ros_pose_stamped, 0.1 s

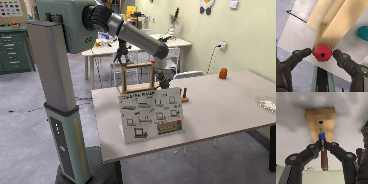R 571 -448 834, 38 -32 -87, 65 76 0, 0, tips 0 -5 145, 23 81 144, 0 5 146, -23 78 145. L 468 -68 1042, 2 0 -100, -21 -98 0, 41, tips 0 30 145, 23 -89 140, 0 -28 146, -23 -92 138. Base. Camera -698 -935 1594, 74 46 -49, 53 -85 1
right_pose: {position: {x: 0.5706, y: -0.4482, z: 0.8336}, orientation: {x: 0.334, y: 0.907, z: -0.087, w: 0.242}}
right_gripper: {position: 0.0000}
right_thumb: {thumb_x: 0.0000, thumb_y: -0.0052, thumb_z: 0.1446}
right_index: {index_x: 0.0230, index_y: 0.0812, index_z: 0.1440}
right_middle: {middle_x: 0.0000, middle_y: 0.0048, middle_z: 0.1456}
right_ring: {ring_x: -0.0230, ring_y: 0.0780, ring_z: 0.1452}
left_pose: {position: {x: 0.4679, y: -0.0676, z: 1.0416}, orientation: {x: 0.995, y: -0.103, z: 0.012, w: 0.001}}
left_gripper: {position: 0.0410}
left_thumb: {thumb_x: 0.0000, thumb_y: 0.0303, thumb_z: 0.1448}
left_index: {index_x: 0.0230, index_y: -0.0887, index_z: 0.1400}
left_middle: {middle_x: 0.0000, middle_y: -0.0284, middle_z: 0.1463}
left_ring: {ring_x: -0.0230, ring_y: -0.0922, ring_z: 0.1378}
base: {forward: 0.0000, left: 0.0000, turn_left: 0.000}

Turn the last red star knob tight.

right_pose: {position: {x: 0.5702, y: -0.4486, z: 0.8336}, orientation: {x: 0.334, y: 0.907, z: -0.088, w: 0.243}}
right_thumb: {thumb_x: 0.0000, thumb_y: 0.0027, thumb_z: 0.1407}
right_index: {index_x: 0.0230, index_y: 0.0808, index_z: 0.1442}
right_middle: {middle_x: 0.0000, middle_y: -0.0053, middle_z: 0.1406}
right_ring: {ring_x: -0.0230, ring_y: 0.0781, ring_z: 0.1448}
left_pose: {position: {x: 0.4679, y: -0.0675, z: 1.0413}, orientation: {x: 0.990, y: 0.141, z: 0.012, w: 0.001}}
left_gripper: {position: 0.0430}
left_thumb: {thumb_x: 0.0000, thumb_y: 0.0318, thumb_z: 0.1447}
left_index: {index_x: 0.0230, index_y: -0.1005, index_z: 0.1310}
left_middle: {middle_x: 0.0000, middle_y: -0.0295, middle_z: 0.1463}
left_ring: {ring_x: -0.0230, ring_y: -0.1010, ring_z: 0.1313}
base: {forward: -0.0001, left: 0.0000, turn_left: 0.000}
